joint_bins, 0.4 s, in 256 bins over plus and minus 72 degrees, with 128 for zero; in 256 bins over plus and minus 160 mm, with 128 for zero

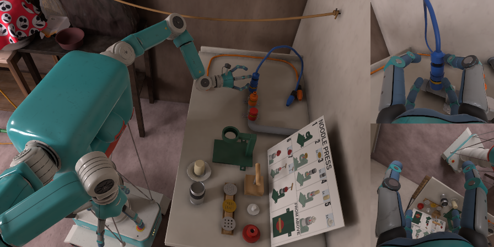R joints 127 92 -90 118 -54 102 142, 327 -329 376, 0 0 -100, 0 100 0, 126, tips 0 -73 123, 72 0 123, 0 72 123, -72 0 123. L joints 46 82 -83 106 -25 -75 -95, 527 566 126, 84 54 -3, 40 -58 71, 58, tips 0 36 122, 36 0 123, 0 -35 123, -36 0 123. Torso joints 403. Base. Camera 592 -576 1147, -19 60 -78, 95 31 1

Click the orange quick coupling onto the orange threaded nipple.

128 128 128 128 128 128 128 255 128 128 128 128 128 128 128 128 128 128 128 128 130 146 135 139 176 130 122 127 128 128 129 128 128 128 128 128 128 128 128 128 128 128 128 128
